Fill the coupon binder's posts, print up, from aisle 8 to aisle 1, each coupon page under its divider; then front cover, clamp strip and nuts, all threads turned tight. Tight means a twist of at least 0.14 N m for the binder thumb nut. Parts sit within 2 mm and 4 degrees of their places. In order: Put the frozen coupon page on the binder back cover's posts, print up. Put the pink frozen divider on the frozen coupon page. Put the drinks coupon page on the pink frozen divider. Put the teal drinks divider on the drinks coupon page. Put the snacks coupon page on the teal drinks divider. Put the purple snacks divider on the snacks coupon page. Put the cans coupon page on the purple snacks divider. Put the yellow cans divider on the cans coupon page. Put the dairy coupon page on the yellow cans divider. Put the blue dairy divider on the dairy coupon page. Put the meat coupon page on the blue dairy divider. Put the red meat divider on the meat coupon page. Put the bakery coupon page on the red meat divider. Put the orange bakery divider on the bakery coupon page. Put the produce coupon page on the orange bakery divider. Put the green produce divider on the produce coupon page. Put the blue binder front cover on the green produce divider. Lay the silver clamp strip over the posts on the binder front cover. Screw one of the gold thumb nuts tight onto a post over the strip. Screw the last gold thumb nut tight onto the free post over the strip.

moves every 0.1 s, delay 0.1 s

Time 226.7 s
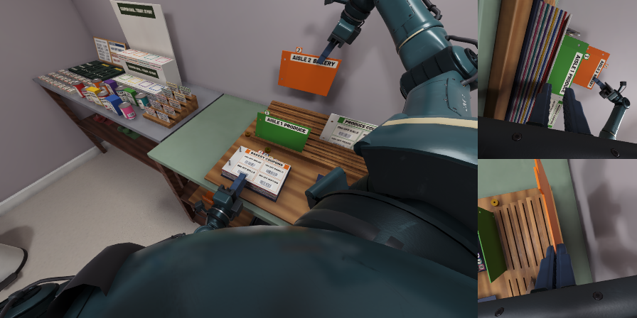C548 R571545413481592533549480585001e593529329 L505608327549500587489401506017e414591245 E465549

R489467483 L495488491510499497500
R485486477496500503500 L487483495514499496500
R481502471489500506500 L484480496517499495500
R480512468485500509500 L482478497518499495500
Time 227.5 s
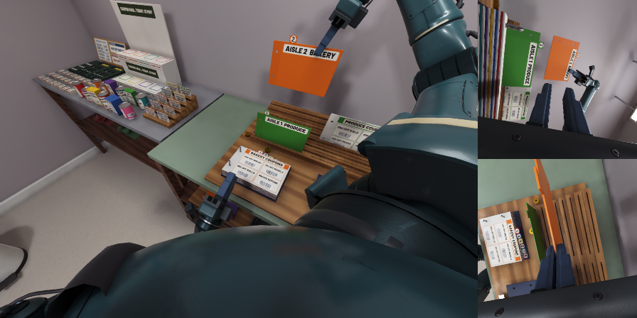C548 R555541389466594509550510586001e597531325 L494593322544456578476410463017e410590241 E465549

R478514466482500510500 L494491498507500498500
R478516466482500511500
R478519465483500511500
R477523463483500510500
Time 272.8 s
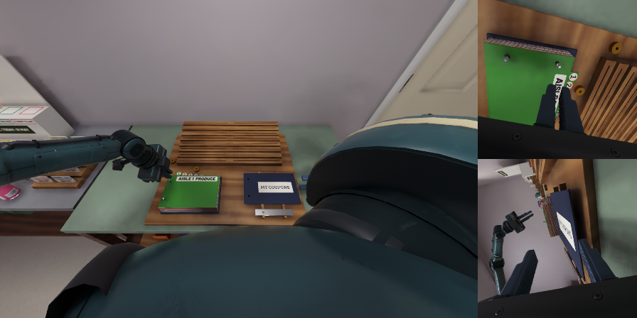C548 R561636340401516499516599500058e600556318 L436621340509596526500474597007e404530266 E465549

R497502500
R496503500
R496503500
R497504499
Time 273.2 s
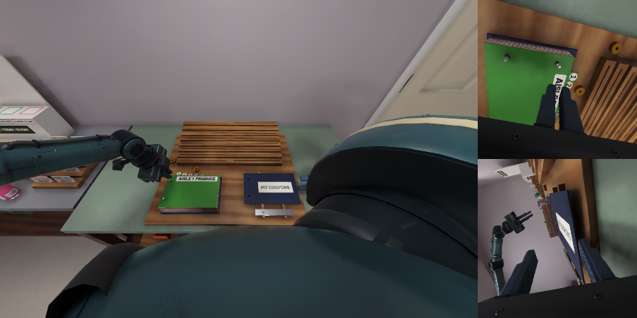C548 R560637340401516499516599500058e599557318 L436621340509596526500474597007e404530266 E465549

R498504499
R499505500
R500500500
hold
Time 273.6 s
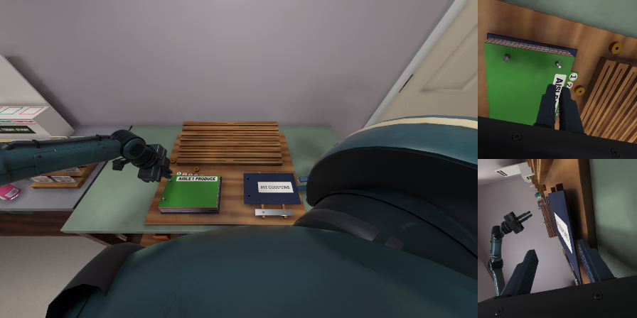C548 R559638340401516499516599500058e599558318 L436621340509596526500474596007e404530266 E465549

hold
hold
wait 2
R496500501
R493500501
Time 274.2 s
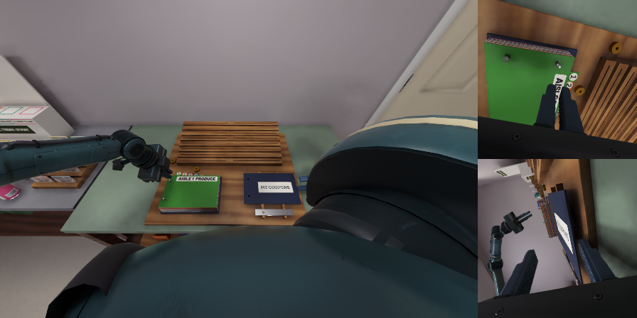C548 R559638340401517499517599500058e599558318 L436621340509596526500474597007e403530266 E465549

R491500500
R492500499
R494500500
R495500500
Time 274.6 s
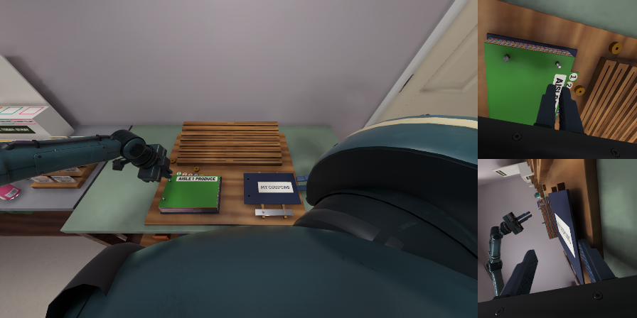C548 R556638340401517499517599500058e599557319 L436621340509596526500474596007e403530266 E465549

hold
hold
hold
R500500500500500500460
R500500500500500500460
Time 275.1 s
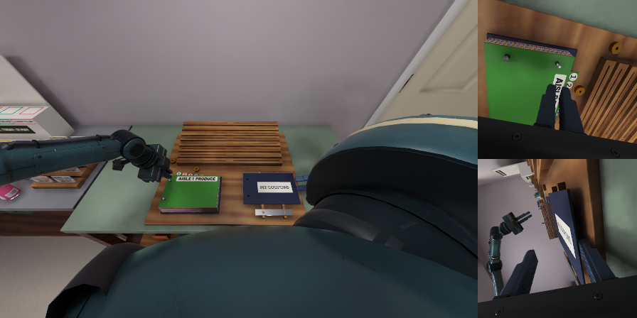C548 R555638340401516499516599500058e599557319 L436621340509596526500474597007e403530266 E465549

R500500500500500500460
R500500500500500500460
R500500500500500500462
hold
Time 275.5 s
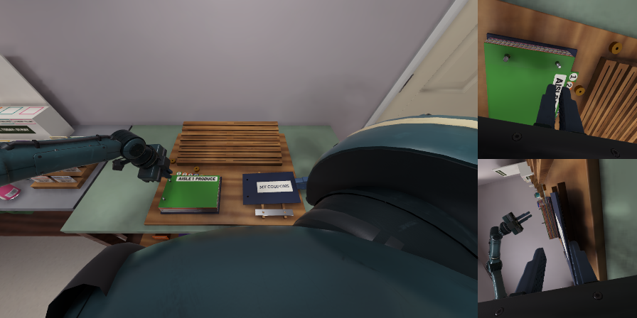C548 R555638340401517499517599500024e599557319 L436621340509596526500474597007e404530266 E465549

hold
hold
hold
hold
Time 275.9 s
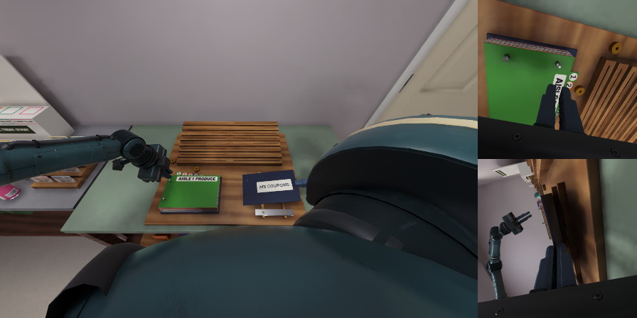C548 R555638339401517499517599500002e599557319 L436621340509596526500474597007e404530266 E465549

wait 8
R500498500
R500495500
R500488500
R499479500
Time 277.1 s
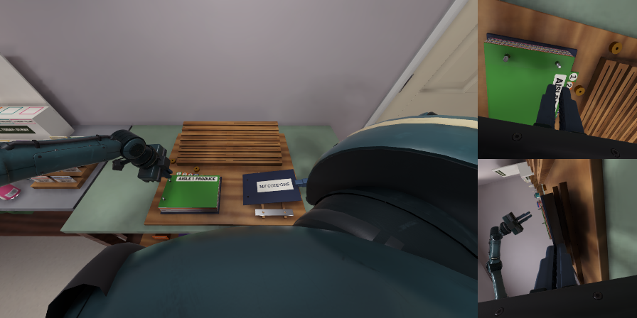C548 R555636339401517499517599500002e600554318 L436621340509596526500474597007e403530266 E465549

R498470500
R495464499
R485467498
R471478497500500502500
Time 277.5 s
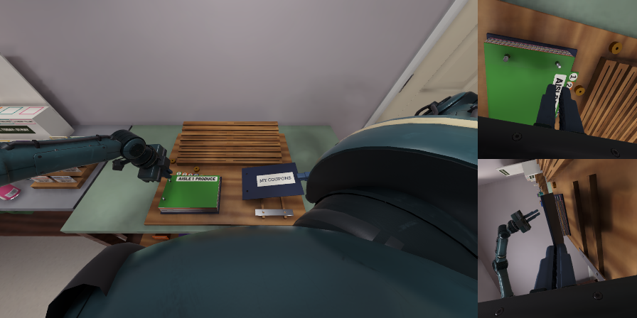C548 R550621339401517499517599500002e605541316 L436621340509596526500474596007e403530266 E465549

R458490496
R450498497500500503500
R447501496
R445502496499500503500
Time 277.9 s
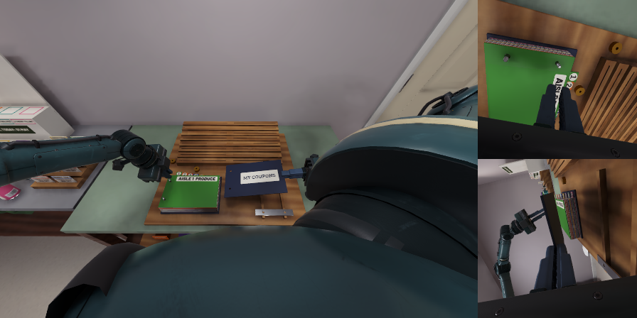C548 R529620338401514500514599500002e604542317 L436621340509596526500474597007e404530266 E465549

R446502496
R447503496500499502500
R446503496
R446503496500500502500
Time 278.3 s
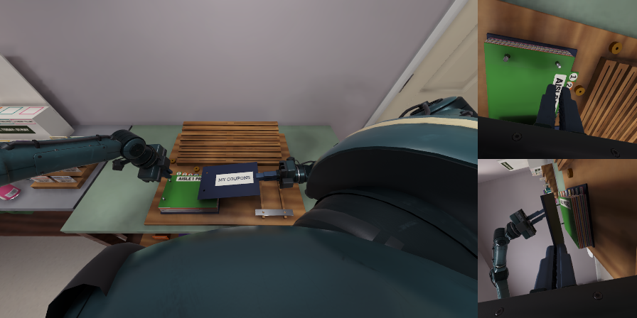C548 R509622336401512499512599500002e600550321 L436621340509596526500474597007e404530266 E465549

R447502496500500503500e480524512
R447502496
R449503496500500502500
R456504496
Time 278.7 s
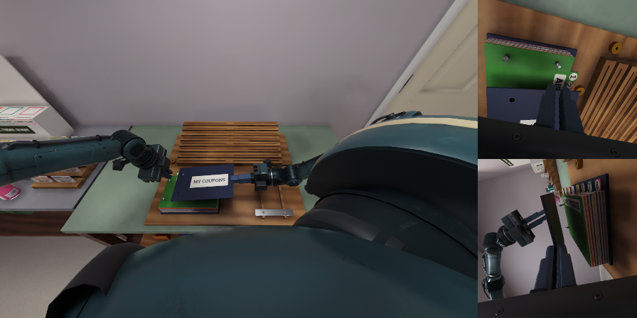C548 R486623335400509499509600500002e591561325 L436621340509596526500474597007e404530266 E465549

R470505497
R484504499500500501500
R494504500
hold
